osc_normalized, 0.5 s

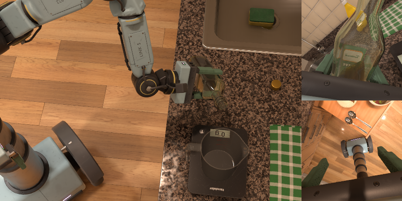R 422 3 422, 0 0 -100, 0 -100 0, 110. L 446 611 172, 49 82 -30, 37 -51 -77, 62. Camera 860 122 1314, -38 24 -89, 61 79 -5

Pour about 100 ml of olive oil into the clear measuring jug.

[0.000, 0.000, 0.000, 0.000, 0.000, 0.000, -1.00, 0.208, -0.067, -0.003, 0.082, 0.456, -0.242, 0.06]
